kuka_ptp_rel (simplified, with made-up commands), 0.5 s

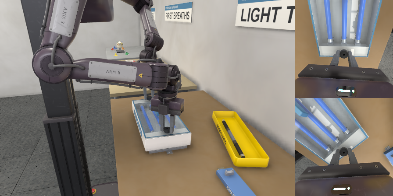R joints -26 9 -2 108 -41 -79 174, 291 -200 87, 0 0 -100, 79 -61 0, 26. L joints 69 31 -126 105 -48 -28 -115, 291 131 86, 0 0 -100, -100 7 0, 26. Torso joints 944. Base. Camera 98 -844 483, 17 91 -38, 98 -20 -3

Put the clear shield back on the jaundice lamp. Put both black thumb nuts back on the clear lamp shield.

R: PTP_REL {A1 -3.58, A2 -5.68, A3 -5.11, A4 1.99, A5 45.51, A6 -0.88, A7 -0.59}
R: GRIP(0.0)
L: PTP_REL {A1 3.73, A2 -2.72, A3 -5.06, A4 0.73, A5 2.84, A6 1.72, A7 -38.98}
L: GRIP(0.0)
